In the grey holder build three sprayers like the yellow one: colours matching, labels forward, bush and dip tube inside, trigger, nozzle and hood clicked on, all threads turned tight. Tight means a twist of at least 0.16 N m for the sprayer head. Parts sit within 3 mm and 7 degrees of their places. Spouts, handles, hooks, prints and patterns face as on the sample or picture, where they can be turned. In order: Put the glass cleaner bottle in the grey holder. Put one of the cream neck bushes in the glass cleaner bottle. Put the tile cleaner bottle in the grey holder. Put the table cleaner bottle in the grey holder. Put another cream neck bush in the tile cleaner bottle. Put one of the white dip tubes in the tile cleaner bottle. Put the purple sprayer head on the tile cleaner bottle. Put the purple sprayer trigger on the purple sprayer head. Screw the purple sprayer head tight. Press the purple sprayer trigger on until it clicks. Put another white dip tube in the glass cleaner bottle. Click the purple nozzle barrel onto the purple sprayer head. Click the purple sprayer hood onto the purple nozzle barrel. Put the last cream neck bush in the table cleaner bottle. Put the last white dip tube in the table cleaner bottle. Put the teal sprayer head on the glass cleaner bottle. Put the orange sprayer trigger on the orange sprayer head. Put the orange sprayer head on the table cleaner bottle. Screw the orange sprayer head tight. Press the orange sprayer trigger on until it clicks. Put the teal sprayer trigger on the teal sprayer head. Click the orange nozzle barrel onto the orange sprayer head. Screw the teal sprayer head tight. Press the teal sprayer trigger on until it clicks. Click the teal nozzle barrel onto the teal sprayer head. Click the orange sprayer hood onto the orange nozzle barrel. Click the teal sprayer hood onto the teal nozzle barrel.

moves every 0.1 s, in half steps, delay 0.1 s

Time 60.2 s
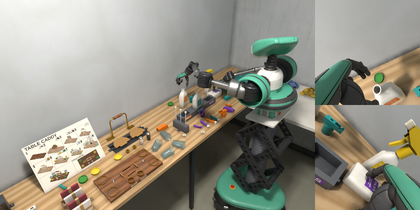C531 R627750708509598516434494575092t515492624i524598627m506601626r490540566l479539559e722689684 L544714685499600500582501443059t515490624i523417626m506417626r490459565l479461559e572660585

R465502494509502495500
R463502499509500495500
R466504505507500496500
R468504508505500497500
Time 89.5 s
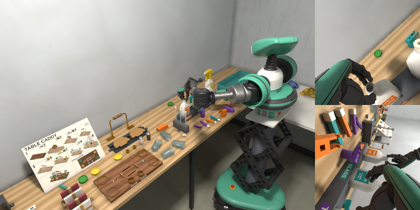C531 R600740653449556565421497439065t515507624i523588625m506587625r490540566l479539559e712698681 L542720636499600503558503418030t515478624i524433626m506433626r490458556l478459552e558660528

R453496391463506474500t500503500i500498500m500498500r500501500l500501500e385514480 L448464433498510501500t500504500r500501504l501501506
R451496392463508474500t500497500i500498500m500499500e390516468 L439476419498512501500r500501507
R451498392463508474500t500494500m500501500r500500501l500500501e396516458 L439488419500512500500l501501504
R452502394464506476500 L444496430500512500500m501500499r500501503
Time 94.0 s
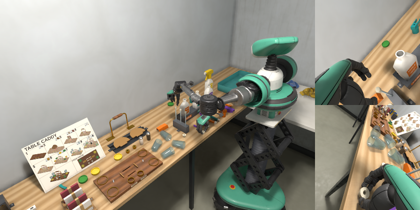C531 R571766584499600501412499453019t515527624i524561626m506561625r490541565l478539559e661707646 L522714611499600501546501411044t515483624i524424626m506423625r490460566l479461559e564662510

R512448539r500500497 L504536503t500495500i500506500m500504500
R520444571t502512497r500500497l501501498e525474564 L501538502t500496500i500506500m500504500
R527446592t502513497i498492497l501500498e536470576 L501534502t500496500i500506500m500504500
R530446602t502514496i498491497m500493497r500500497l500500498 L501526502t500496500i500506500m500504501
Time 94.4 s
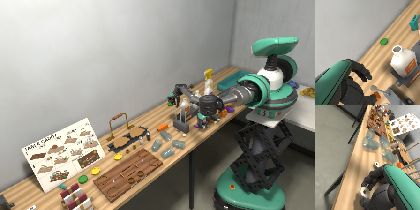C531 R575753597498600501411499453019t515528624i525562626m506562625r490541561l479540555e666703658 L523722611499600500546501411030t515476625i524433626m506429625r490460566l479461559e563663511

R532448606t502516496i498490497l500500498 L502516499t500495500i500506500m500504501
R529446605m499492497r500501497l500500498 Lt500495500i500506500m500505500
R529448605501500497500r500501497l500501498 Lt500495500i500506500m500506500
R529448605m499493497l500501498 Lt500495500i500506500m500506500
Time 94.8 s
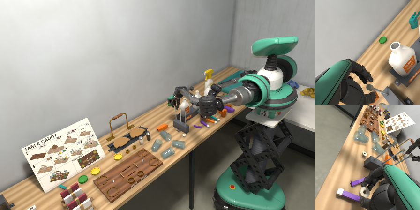C531 R581744616498600501412499453019t515528624i525561626m506561625r490541558l479540553e677697672 L523725611499600500546501411020t515472625i524439626m506434626r490460566l479461559e563663511

R529448605t503517495r500501498 Lt500495500i500506500m500506500
R529448605 Lt500495500i500506500m500506500
R529448605 Lt500495500i500506500m500506500
R529448605r499501499l500501499 Lt500499499i500504499m500501499
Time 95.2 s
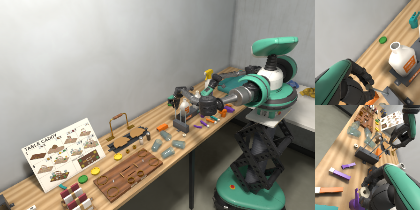C531 R587733638499600501411499453018t515528624i525561626m506561625r490542556l478541552e688691680 L523725611499600500546501411008t515467625i524446626m506441626r490460566l479461559e563663511

R528448603 L500500500t500493498i499504498m500503498r500500499
R528448603e540466524 Lt501487495i498505497m499506496r500500497l500500498
R530448602 Lt502484495i499502498l501500497
R529448605 Lt502488496i500498499r500500497
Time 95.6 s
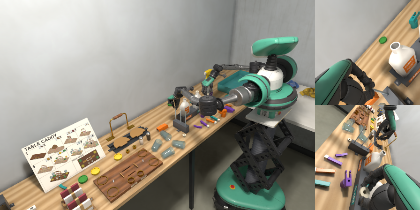C531 R593722660499600501412500453018t516528624i525561626m506561625r490543556l478542551e697685685 L523725611499600500546501411003t515465624i523453625m506442625r490460564l479461558e563663511

R529448605 Lt502488497i500498500m500508497r500500497l501499497
R530450602 Lt501489497i500500499
R528462594 Lt500490497r500500497l500500498
R524480583 Li499503499r500500497l500500498
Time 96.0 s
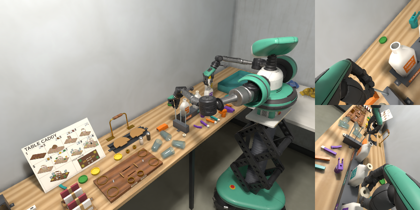C531 R600710684499600501412499453018t516528624i525561626m506561625r490543556l478542551e701680687 L523725611498600500546501411003t516463624i523450625m506440626r490460561l479460555e563663511

R515508553
R505528522 Li499502499m500510496r500499497l500499498
R501526502
hold
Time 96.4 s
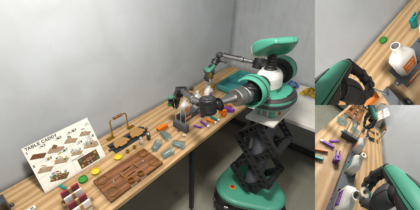C531 R602713691499600501412500453018t516528624i525561626m506561625r490543556l478542551e702681687 L523725611498600500546501411003t516463624i523450625m507441626r490459558l479460553e563663511

Lt499490497i500501500r500499499l500499499
Rt502516495i497490496
R500500500 L500496500
R498512501496500500500 L502476499m499510496r499499499
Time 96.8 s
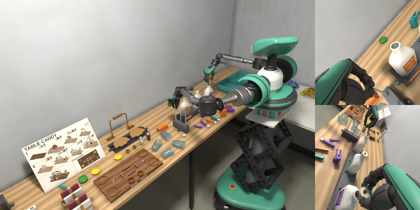C531 R602714691499600501412500453019t516527624i524561626m506561625r490543556l478542551e702681687 L523725611498600500546501411003t515464624i523450625m507440626r490458557l478459551e563663511

R498524501493500499500 L502452499
R497526499 L502430499
R500522500497500499500e502502499 L502422499
R502518499498500501500 L500430500
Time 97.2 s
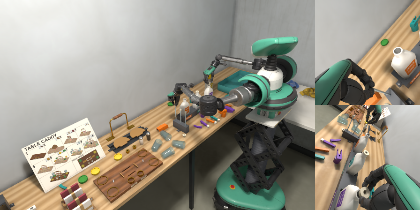C531 R601718691500600498412499453019t516527624i523561625m506561625r490543556l478542551e701683686 L523714611498600500546501411003t515464624i523451625m507441626r490458556l478459551e564661510

R503514501 L500446500
R500514500t501517496m501495498 L501470502
hold
hold
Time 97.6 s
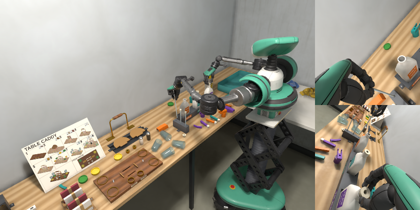C531 R601720691499600497412498453019t516527624i523561625m506560624r490543556l478542551e702683686 L524704611498600500546501411003t515464624i523451625m507441626r489458556l478459551e564660510

hold
hold
Li500499500
L498500501
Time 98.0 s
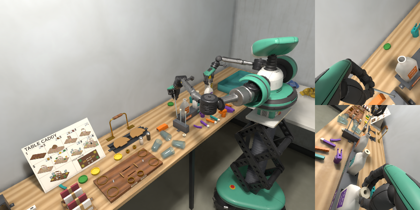C531 R601720691499600497412498453019t515527625i523560625m507561624r490543556l478542551e702683686 L523704611498600500546501411003t515464624i523451625m507441626r489458556l478459551e564660510

R501508502 L497500504
hold
hold
hold
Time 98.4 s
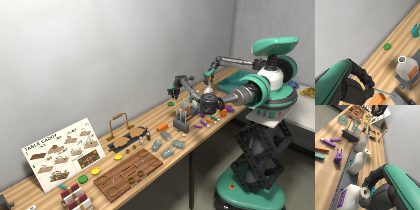C531 R601720691499600497412498453019t515527625i523560625m507561624r490543556l478542551e702683686 L523704611499600500546501411003t515463624i524450625m507440626r489458556l478459551e564660510

R501504502t500509498i500496499m500498499 Lm499511495
R501502502t500499500i500499500m500499500
Ri500501500m500501500
R500500500t500498500i499502500m500501500 L500500500
R502488499t500498500i499502500m500502500
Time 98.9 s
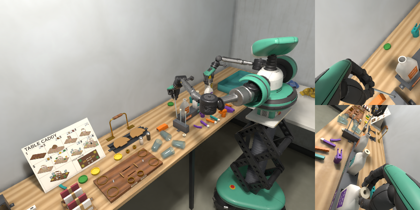C531 R601720691499600497412498453022t515525625i524562625m507562625r490543556l478542551e702683686 L523705611499600500546501411003t515463624i524450625m506441626r489458556l478459551e564660510

R503474501t500498500i500503500m500503500
R504472503504500500500t500494500i500509500m500510501r500500503l500499503
R505480502508500498500t500496500r500499503
Rt500498500i500507500r500498507l501498506
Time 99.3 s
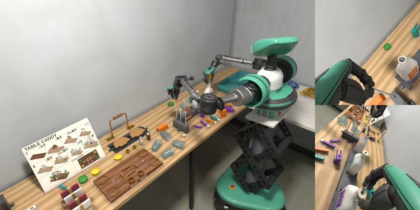C531 R602715691500600499412499453032t515521625i523568625m507568625r490542557l478541552e702681687 L523705611499600500546501411003t515463624i524450625m506441626r489458556l478459551e564660510

Rr500499504l500499503 Lt498491497
Rl500500503
Rt500501500r500500502l500500502
Rt500505500i500497500m499496500r500499504l501499503
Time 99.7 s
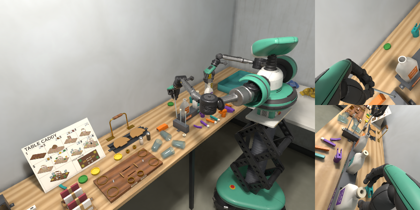C531 R602715691500600500411500453038t515520625i523573625m507572626r490541562l478540557e702681687 L523705611499600500546501411003t515463624i524450625m506441626r489458556l478459551e564660510

Rt500506500i500495500m499494500
Rt500506500i500495500
Rt500505500i500495500m500494500
Rt500505500i500495500m500494500
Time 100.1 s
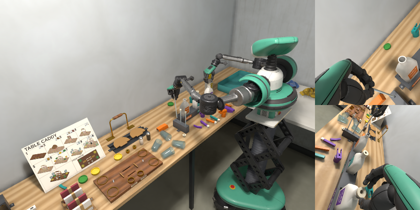C531 R602715691500600500412500453026t515526625i523568625m506567626r490540566l478539559e702681687 L523705611499600500546501411003t515463624i524450625m506441626r489458556l478459551e564660510

Rt500505500i500495500m500494500
Rt500505500i500495500m500494500
Rt499505500i500495500m500494500
Rt499505500i500495500m500494500
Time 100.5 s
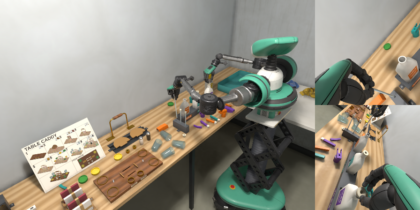C531 R602715691500600500412500453014t516532625i523562626m506559626r490540566l478539559e702681687 L523705611499600500546501411003t515463624i524450625m506441626r489458556l478459551e564660510

Rt500505500i500494500m500494500
Rt500506500i500494500m500494500
Rt500506500i500494500
Rt500506500i500494500
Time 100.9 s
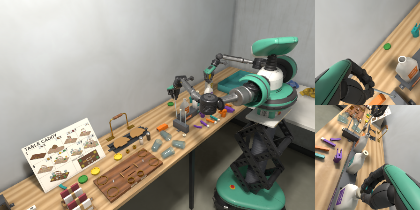C531 R602715691500600500412500453000t515538625i523555626m506552626r490540566l478539559e702681687 L523705611499600500546501411003t515463624i524450625m506441626r489458556l478459551e564660510

Rt500505499i500497499m500497499
Rt501510496i499495497m500495497r500501498l501500499
Rt501509497i499495498m500496498r500500497l501500498
Rt500505499i500498499m500498499r500500497l501500497
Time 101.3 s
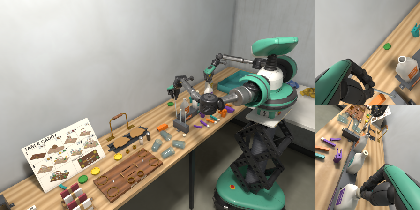C531 R602715691500600500412500453000t515543624i523551625m506550625r490540564l479539558e702681687 L523705611499600500546501411003t515463624i524450625m506441626r489458556l478459551e564660510

Rt500504499r500500497
Rt500503499r500501498l500501498
Rt500503499i499498499m500499499r500501500l500501500
Rm500498499
R500508500r500500501l500500501
R502518499t500504499
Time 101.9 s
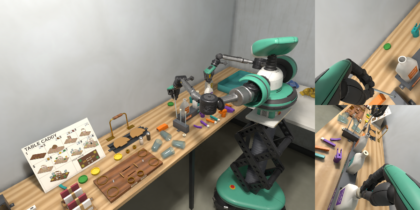C531 R602715691500600500412500453000t515542625i524551625m507551626r490541562l479540556e702681687 L523705611499600500546501411003t515463624i524450625m506441626r489458556l478459551e564660510

R502526499
R502528499t500506498i499497499m499498499
R500534500t501512495i499495498m499496497r500500499l501500499
R501532502t502516494i498493498m499494497r500501497l500501498
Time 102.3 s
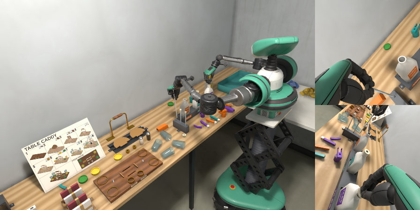C531 R602719691500600500411500453000t515542625i523550625m506550625r490541563l478540557e702683687 L523704611498600500546501411003t515463624i524450625m506441626r489458556l478459551e564660510

R501528502t502517493i498492497m500493496r500500497
Rt502517493r500500497l500501498
Rt502513495i499494497m500495497r500501497l500501498 Lt497491497m500512494
hold
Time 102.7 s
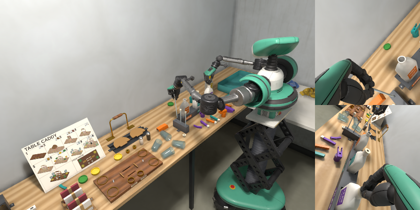C531 R602719691499600501411500454000t515543624i523550625m507549625r490541559l478541554e702683687 L524704611498600500546501411003t515463624i524450625m506441626r489458556l478459551e564660510

Rl500500498
Rt501515494i498493497m499493497
R500522500 L500498504
R500506500t501504498i500502500m500503499r500500501l501499501 L514488509t499489496m498511495
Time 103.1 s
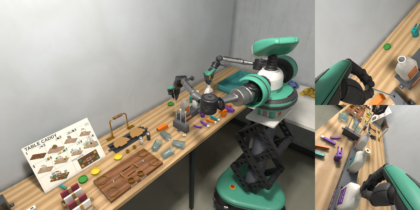C531 R602719691499600501411500454000t515544624i524550625m507550625r490542557l478541552e702683687 L524704611498600500546501411004t513465624i523450625m507441625r489458556l478459551e564660510

R504484500500504500500t500484501i500519502m501520501r500499504l500500503 L532476517
R526466502500520500500t500470501i500526502m501528501r500497505l500499504e511496503 L554458525t500488496e498482505
R553454501500540500500t499469501i501523500m500527501r500499507e575476509 L575444530i500501500
R575464501501556502500i499517499l501498504e607466509 L590432533t500488496m500512494e494476519
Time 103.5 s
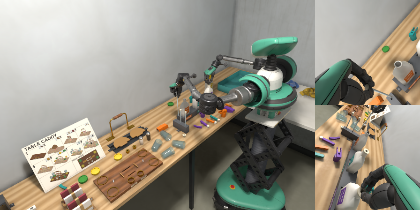C531 R605715692501600500407501462030t515525625i525569627m507571626r490540562l478540555e709681687 L531698615499600500546501411004t514464624i524449625m506441626r489458556l478459551e563658511

R585488502501564502500 L596434535t500486496e492474527
R579522503500566500500l501499503 L593428543t500485495i499502500m500513494
R572564502497566499500r500500501 L591438547
R564586500497562499500 L588446557i499502499
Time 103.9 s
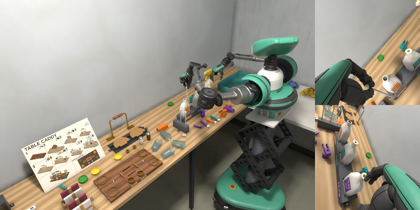C531 R622715692500600501400500507054t515512624i524581626m507581626r490541566l479539559e732678685 L551684623498600500546501411004t514464624i523450626m507441625r489458556l478459551e561652519

R556586499500558500500 L585452570t501485495m498514493
R543570500500544500500 L580462582e495454591
R530548502500530500500 L574472592e502454601
R514524501500516500500 L567482600502502499500e508462604
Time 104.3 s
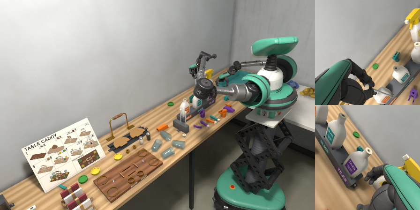C531 R632731692499600501410499543055t515512624i524582626m507582626r490541566l479539559e740679682 L569675638498600500546501411003t514464624i523450625m506441625r489458556l478459551e560643538

R504508500 L561492606
L555498607
R500500500 L551500609
L552498610e543484606
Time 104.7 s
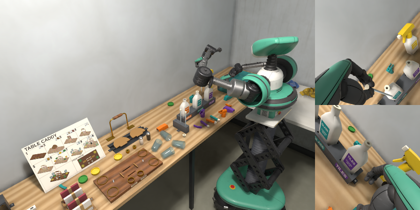C531 R634733692500600501412499547055t515512624i524582626m507582626r490541566l479539559e741679682 L582673661499600500546501411003t515464624i523450625m505442625r489458556l478459551e565638562

L554500609
L550500602
L543500593
L532500572
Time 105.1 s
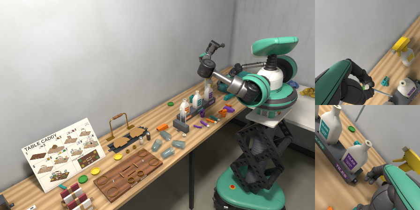C531 R634733693500600501412499547055t515512624i524582626m507582626r490541566l479539559e741679682 L593672683499600500546500411003t515464624i523450625m505442625r489458556l478459551e577637583

L521500548
L508498523t499485495i500501500m500513494
L501498506
hold
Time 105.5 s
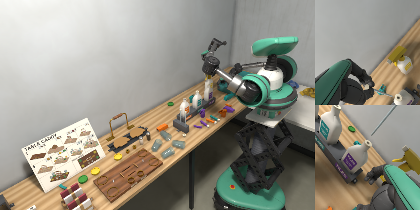C531 R634733693500600501412499547055t515512624i524582626m507582626r490541566l479539559e741679682 L597672692499600500546501411003t515464624i523450625m506441625r489458556l478459551e581638589

hold
hold
hold
R500500500 L514506497e501496497
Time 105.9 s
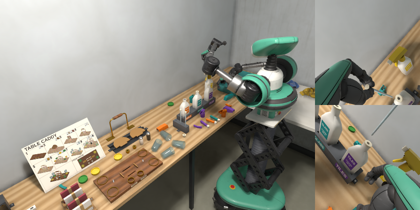C531 R634733692500600501412499547055t515512624i524582626m507582626r490541566l479539559e741679682 L597672692499600501546501411003t515464624i523450625m506441626r489458556l478459551e581638589

L526512493e503490496
L528518492503500501500e500496500
L520518496
L510520497
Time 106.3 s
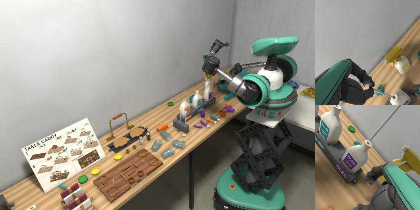C531 R634733692500600501412499547055t515512624i524582626m507582626r490541566l479539559e741679682 L602676691498600502546503411003t515464624i523450625m506441626r489458556l478459551e581637589

L504518498
L500512500
hold
hold
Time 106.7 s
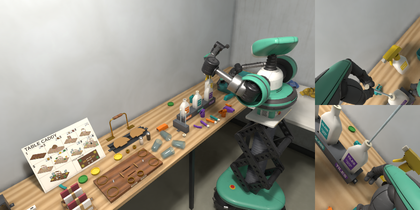C531 R634733693500600501412499547055t515512624i524582626m507582626r490541566l479539559e741679682 L602678691499600502546503411003t515464624i523450625m506441626r489458556l478459551e581638589

hold
hold
hold
L501498497
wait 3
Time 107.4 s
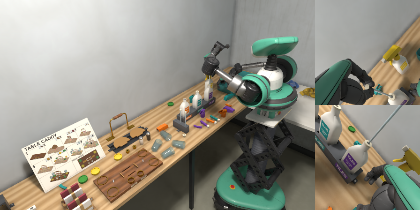C531 R634733692500600501412499547055t515512624i524582626m507582626r490541566l479539559e741679682 L602678691499600502546503411003t515464624i523450625m506441626r489458556l478459551e581638589

L500518500
L500540500
L500562500
L500576500
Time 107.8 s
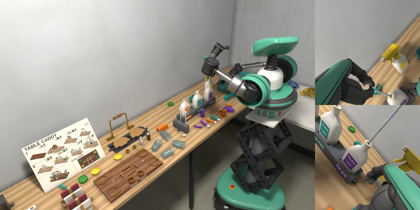C531 R634733692500600501412499547055t515512624i524582626m507582626r490541566l479539559e741679682 L602684691499600502546503411003t515464624i523450625m506441626r489458556l478459551e579641589

L499586498e490532503
L502588499e494532506
L500586500e497532504
L502586499e497536506
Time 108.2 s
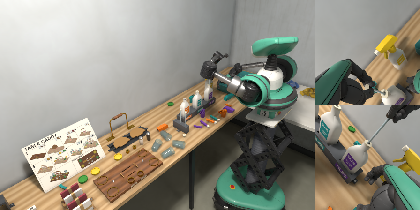C531 R634734692500600501412499547055t515512624i524582626m507582626r490541566l479539559e741679682 L602702691499600502546502411003t515464624i523450625m506441626r489458556l478459551e578648590

L500570500e499530507
L502556499t498485494i500501499m499514492e500522504
L500536500
L502526499
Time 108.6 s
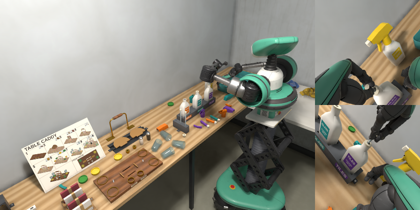C531 R634733693500600501412499547055t515512624i524582626m507582626r490541566l479539559e741679682 L602716691499600502545502411003t515464624i524450625m505442625r489458556l478459551e578653591

Lm500512494
L500504500
hold
hold
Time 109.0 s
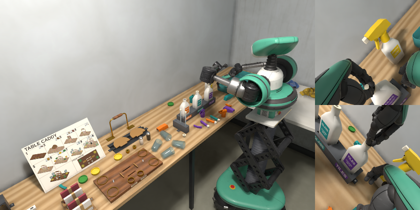C531 R634733693500600501412499547055t515512624i524582626m507582626r490541566l479539559e741679682 L602718691499600502546503411002t515463624i524450625m505441625r489458556l478459551e578654592

R494500480 Lt498489496m501510495
R486500457 Lt499496499m500504499
R477500428 Lt500501500i500499500m499500500
R470498410 L499494498t500501500i500498500m499499500
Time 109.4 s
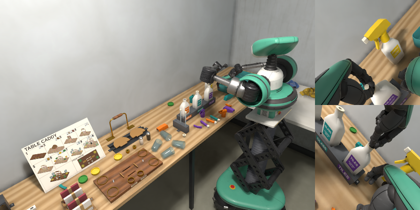C531 R632734687500600501412499547055t515512624i524582626m507582626r490541566l479539559e738681682 L602718691499600502546503411003t515464624i524450625m505441626r489458556l478459551e578654592

R462500396 L498478496t500502500i500497500m500498499
R454504393e425542508 L493460490t500502499i500497500m500498499
R442510397e405546505 L475456461t500506500i500492501m500495500r500501501l500501501
R429514406e393548499 L455464429t500511500i500484500m501489500r501503503l500501504
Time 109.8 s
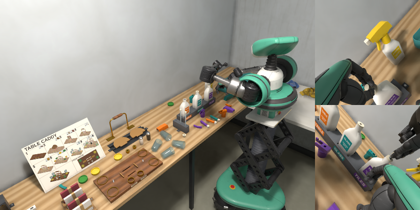C531 R623734665499600501412499547055t515512624i524582626m507582626r490541566l479539559e723690684 L601713690498600502545503411009t515466624i524447625m504438625r489458556l478459551e575651588

R417520417 L438472406t500515501i501480501m501485501r500502506l500501503
R406524430 L422478392t500512500i499488497m502487500l501501506e440484392
R397528444 L429486388t500508500i499490500m501494500r500500503e447490383
R395532456 L431496389i499496500m501499500r500500502l501501504e457494378
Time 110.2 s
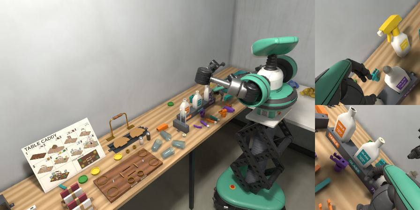C531 R605739649500600501412500547055t515512624i524582626m507582626r490541566l479539559e699699679 L588707670498600503546503411042t515481624i525425625m506423625r490460562l478460556e563648566

R402532469 L433508393r500500502e467506379
R413532477 L434522395r500500502e475522377
R428516484 L434528397500500500500r500500502l500500501e486524376
R452516487 L437542395r500500502e497532384
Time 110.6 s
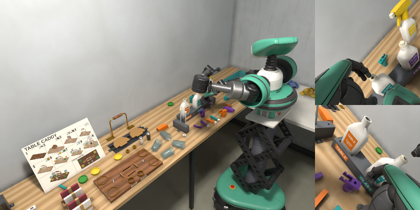C531 R585745642500600501412500547055t515512624i524582626m507582626r490541566l479539559e681702671 L574710648498600503546504411045t515483624i524423625m506423626r490460564l479461559e558651540

R477506494 L441542402e507530390
L446540413
L461532435
R502502504 L475522457
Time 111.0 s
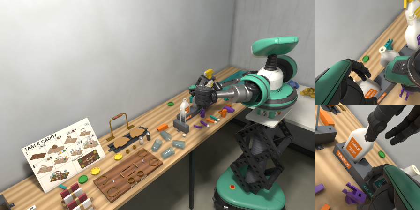C531 R581747641500600501412499547055t515512624i524582626m507582626r490541566l479539559e679702669 L561719626499600503546504411045t515483624i524423625m506423626r490460566l478461560e560657520

L484510479
hold
hold
hold
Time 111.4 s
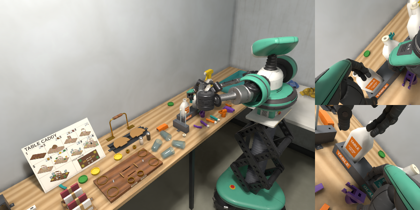C531 R581747641500600501412499547055t515512624i524582626m507582626r490541566l479539559e679702670 L559721624499600503545503411045t515483624i524423625m506423626r490460566l478461560e561658517

R503514501500502500500t500505500i500495500m500495500
R504528503498504501500
R502538504498504501500t500505500i500495500m500494500
R501540502500504500500t500504500i500494500m500494500
